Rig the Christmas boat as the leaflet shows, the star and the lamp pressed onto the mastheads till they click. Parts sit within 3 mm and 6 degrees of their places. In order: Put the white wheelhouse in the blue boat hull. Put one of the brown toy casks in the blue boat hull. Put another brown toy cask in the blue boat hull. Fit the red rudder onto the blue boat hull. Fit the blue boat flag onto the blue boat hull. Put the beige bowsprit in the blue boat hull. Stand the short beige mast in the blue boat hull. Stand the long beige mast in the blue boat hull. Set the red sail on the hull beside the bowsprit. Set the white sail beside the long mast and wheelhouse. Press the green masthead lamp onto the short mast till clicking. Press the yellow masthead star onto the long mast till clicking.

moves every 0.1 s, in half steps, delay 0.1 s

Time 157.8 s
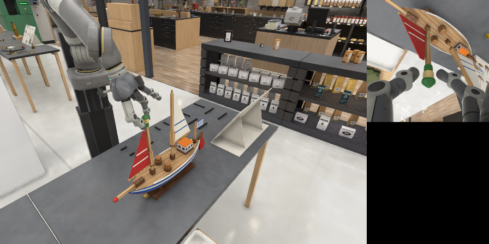C533 R467600408537593501515494599032t500471676i530621660m500527678r470624658e377507477

Ri500503497
hold
R497496500
R492478500r500501499
R484456501t500503500m500497500
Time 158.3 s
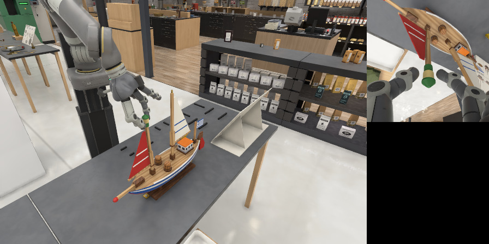C533 R466600408537593501515494599032t500471676i530625657m500527678r470624658e377507477

R480438500t500507498i500498502m500490497r500499500
R480426500t500503500i500500501m500497500r500501499
R490416504t500509497i500497503m500488496r500500499
R503418514501496501500t500499500i500500499m500502501r500504496
R518464541501490501500t500499501m500503501r500505496
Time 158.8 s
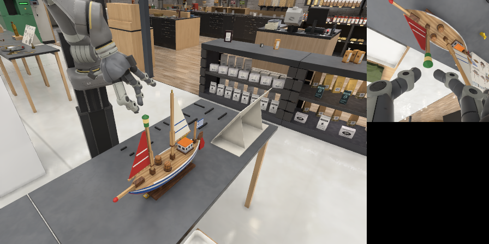C533 R462582408537593500515494599021t500476675i530624657m500520677r470621661e375501483

R529520567500486500500i500502498r500505496
R532554575500486500500i500505496r500505496
R531566571501486501500i500505496
R528572568501486501500
R528572565500488500500
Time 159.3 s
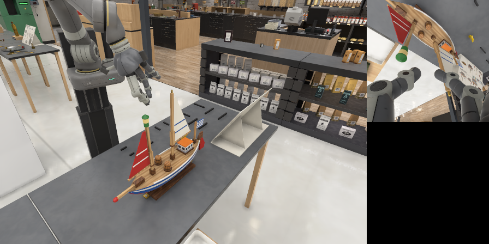C533 R469587425536593505503494600025t500475676i530624658m500523678r470624657e376498488

R528570568500488500500
R526570569500486500500
R526572567500486500500
R528572565501486501500
R528572565501486501500
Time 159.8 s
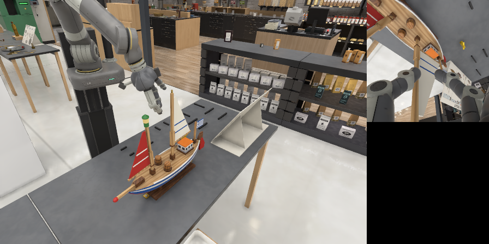C533 R477607444534593509490494599025t500475676i530623658m500523678r470625657e379499487

R528570568500488500500
R526570567500488500500
R526570567500486500500
R528572565500486500500
R529572567500488500500
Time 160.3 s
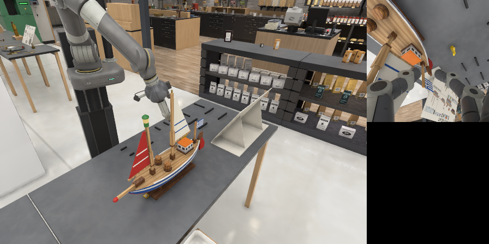C533 R484627463532594514478493597025t500475676i530623658m500523678r470625657e388505482

R528570568500488500500
R526568567500486500500
R526570567500486500500e555532496
R526570567500488500500e559534500
R528570568500488500500e561538502
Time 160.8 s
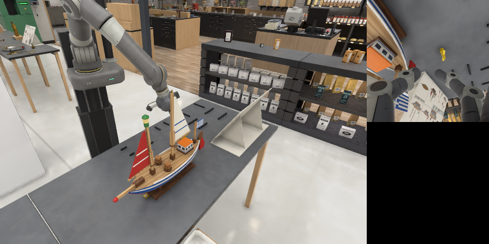C533 R492648481529594519465493593025t500475676i530623658m500523678r470625657e402514479

R528570565500486500500e561542505
R526566561500488500500
R522560557500490500500
R515546544499492499500
R513530530499494499500
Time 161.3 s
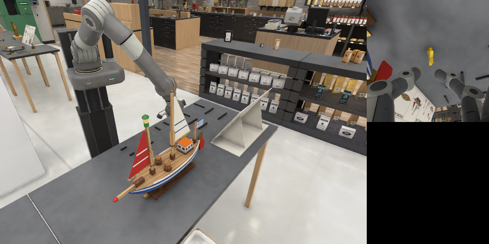C533 R500667499526594522454492589025t500475676i530623658m500523678r470625657e418526480

R506514514500496500500
hold
hold
hold
hold
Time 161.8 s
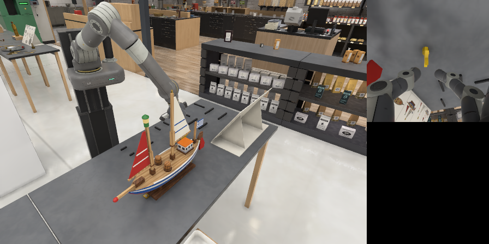C533 R501671503526594523452492587025t500475676i530623658m500523678r470625657e422529481

R503518503
R503534503500502500500
R503542503
R504538501500502497500
R501534501
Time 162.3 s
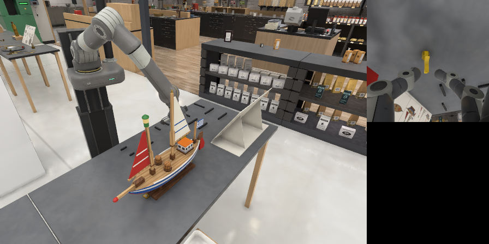C533 R502678504526594523452492588025t500475676i530623658m500523678r470625657e425533481

R500528500
R500524500
R500520500
R499512501
R500502500
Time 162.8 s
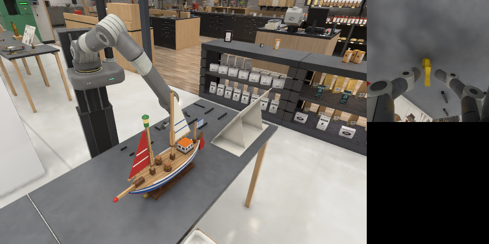C533 R502685504527594523453492588025t500475676i530623658m500523678r470625657e427539480

hold
Rt500504500m500497500
Rt500505500m500496500
Rt500505500
Rt500505500m500496500
Rt500505500m500496500
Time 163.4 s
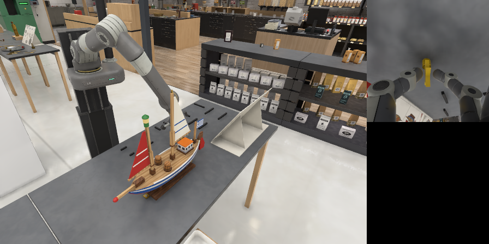C533 R502685504527594523453493588017t500479676i530623658m500520678r470625657e428539480

Rt500505500m500496500
Rt500505500m500496500
Rt500505500m500496500
Rt500505500m500496500
Rt500502500m500496500
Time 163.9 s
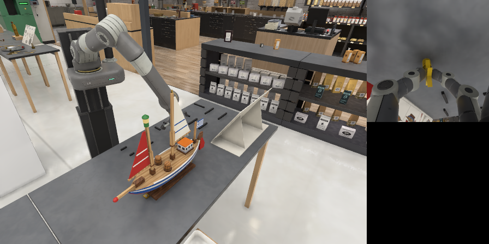C533 R502685504527594523453493588006t500485676i530623658m500515678r470625657e428539480

Rt500503498i500500499m500495498r500498501
Rt500507497i500497503m500488495r500494505
Rt500511495i500493506m500483492r500493506
Ri500492506m500484493r500492506
Rt500512495i500491507m500484493r500492506
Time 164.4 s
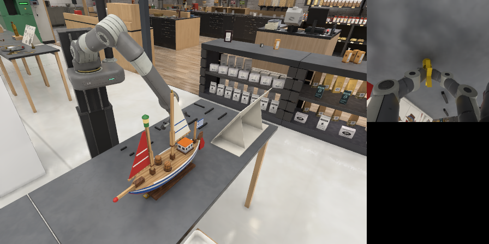C533 R502685504527594523453493588003t500486676i530619662m500513677r470619661e428539480

Ri500492505r500492506
Ri500493505r500492505
R500498500r500492505
R500488500i500493504r500492505
R500474500i500497502r500492505
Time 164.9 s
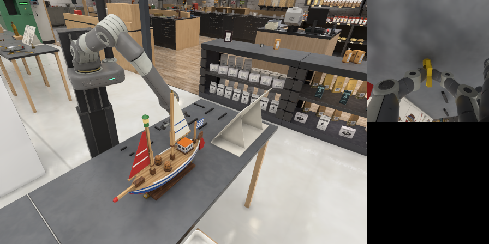C533 R502685504527594523453493588002t500487675i530608670m500513677r470607670e428539480

R499456496500504500500r500492505
R497442491500512500500i500498501r500493504
R494436483500522500500i500499500r500495502
R495438475501532501500
R493442470501536501500i500498501r500498501
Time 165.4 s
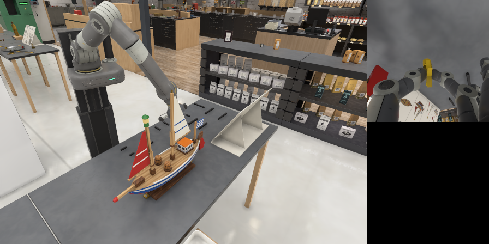C533 R502671501530594519465493593002t500487675i530603673m500513677r470597676e423528483

R493444470500536500500i500496502r500498501
R493444470500536500500
R496444470500536500500
R496448470500536500500i500497501
R496448470499536501500
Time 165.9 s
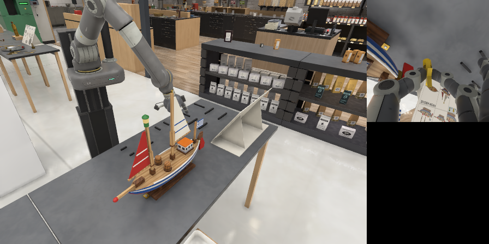C533 R500655492535593507500492600002t500487675i530600674m500513677r470595676e417513492

R493448470500536503500i500497501e493456555
R493446470500536500500i500497501e493458555
R496446470500536500500e491462554
R496448470499536501500
R495448472499536501500
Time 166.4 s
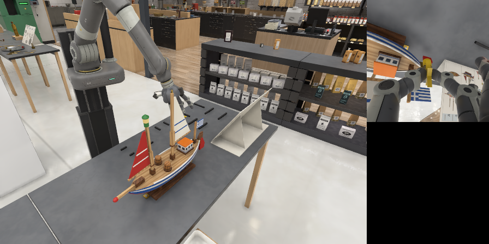C533 R499640483535593495534492594002t500487675i530595676m500513677r470595676e414501506

R495446472500536500500
R495446469500536500500
R495448469499536501500
R496448470499536501500
R497448472499536501500
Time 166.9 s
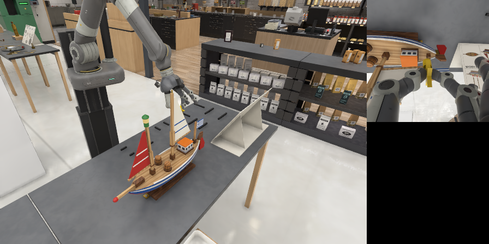C533 R497625475532593483565492576002t500487675i530595676m500513677r470595676e411494519

R496446470499536501500
R496446467500536500500
R495448469501536501500
R496448470500536503500
R497448469499536501500
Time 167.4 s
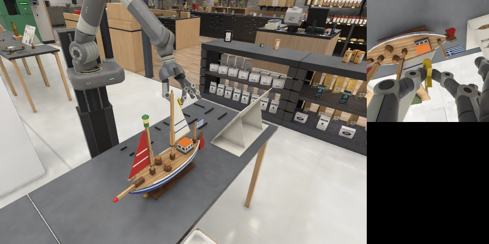C533 R496610466524594474587492549002t500487675i530595676m500513677r470595676e410491528

R497448469499538501500
R496448470500538500500
R496448470500536500500
R496448467499536501500
R497448469499536501500
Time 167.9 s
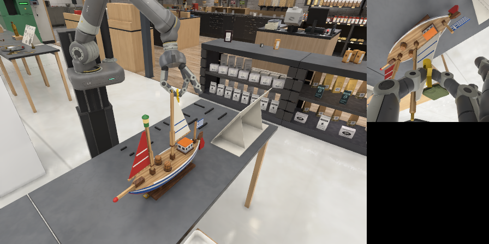C533 R494595457513594467599491515002t500487675i530595676m500513677r470595676e411491532

R497448469500536500500
R497448469500536500500
R496448467500536503500
R496448467500536503500
R497448469500536500500e530520496
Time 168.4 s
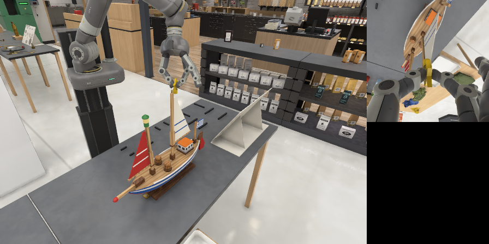C533 R493581449500594465598492480002t500487675i530595676m500513677r470595676e416494532

R495450469500536500500
R495452469500536500500
R496456467500536500500
R497468469499534501500
R499482473499530501500
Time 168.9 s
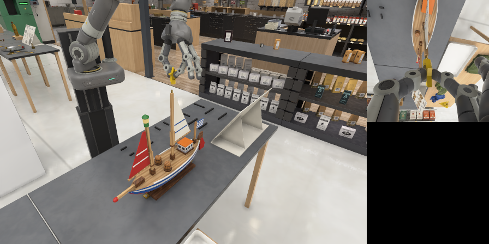C533 R492567440489594467584492447002t500487675i530595676m500513677r470595676e424500528

R497508483500518500500
R497530494
R497524500
hold
hold
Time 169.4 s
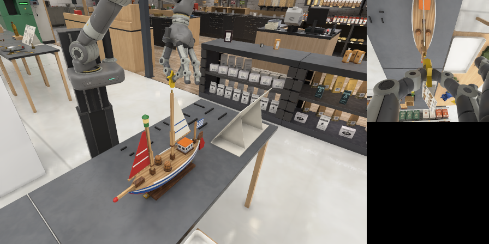C533 R491570437485594469578492438002t500487675i530595676m500513677r470595676e428505525

hold
R499508504494500500500t500513494m500480491r500501499
R496514510492500500500t500519491i500501500m500472486
R497514511492498500500m500471485
R497512506i500499500
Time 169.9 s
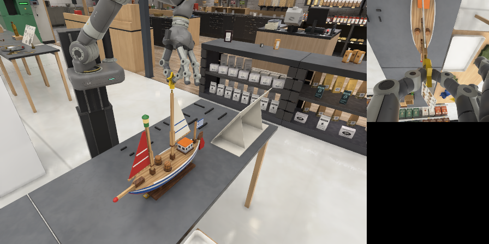C533 R491572438485592465578489439002t500487675i530596676m500512677r470595676e428503527

R499512501t500519491i500499500r500499500
R500512500
R500514500
R499516501
R500518500
